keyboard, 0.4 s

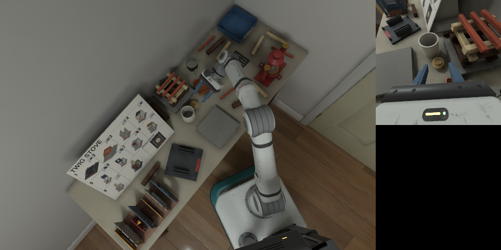R -55 1275 500, -60 64 -49, -64 -1 77, 52. Camera 1340, -8 96 27, 100 9 0

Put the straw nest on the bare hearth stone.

> a21 f34 s20 l1 x4
